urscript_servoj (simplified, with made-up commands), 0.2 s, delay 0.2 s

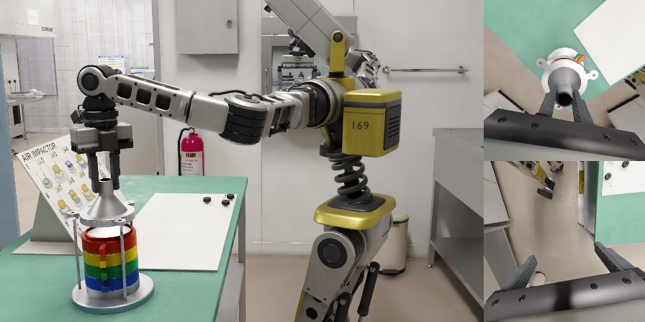R joints 136 71 -100 111 -63 115 -83, 330 -330 372, 0 0 -100, 79 61 0, 110. L joints 90 101 -75 79 -93 106 -46, 258 645 240, -1 0 -100, -38 -92 0, 29. Torso joints 466. Base. Camera -503 1298 496, 54 -82 -21, -84 -55 -1
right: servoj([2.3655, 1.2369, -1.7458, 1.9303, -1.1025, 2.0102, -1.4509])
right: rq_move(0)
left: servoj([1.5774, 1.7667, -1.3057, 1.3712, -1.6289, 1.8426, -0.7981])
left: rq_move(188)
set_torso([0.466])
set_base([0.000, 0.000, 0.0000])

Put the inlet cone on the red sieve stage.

left: servoj([1.5524, 1.7831, -1.3495, 1.3844, -1.6057, 1.7774, -0.7958])
left: rq_move(212)
set_base([0.000, 0.000, -0.0003])
